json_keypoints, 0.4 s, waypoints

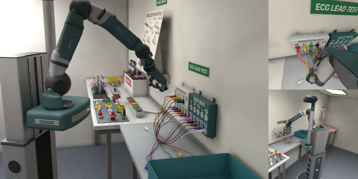R 455 338 252, -23 49 -84, 91 -20 -36, 11, tips 17 29 107, 18 66 108, 7 43 74. Base. Camera 652 -1091 575, -21 95 -22, 98 22 0
{"arm": {"points": [482.6, 279.7, 353.6, 441.3, 341.4, 258.0, 469.5, 335.4, 246.9], "thumb": [17.0, 28.8, 106.6], "index": [17.5, 66.0, 108.1], "middle": [6.7, 43.5, 73.8]}, "base": [0.0, 0.0, 0.000]}

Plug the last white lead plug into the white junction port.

{"arm": {"points": [445.5, 312.0, 338.8, 403.5, 355.0, 233.8, 434.0, 358.1, 227.5], "thumb": [17.0, 28.6, 107.1], "index": [17.6, 65.9, 108.2], "middle": [6.7, 43.6, 73.4]}, "base": [0.1, 0.0, 0.000]}
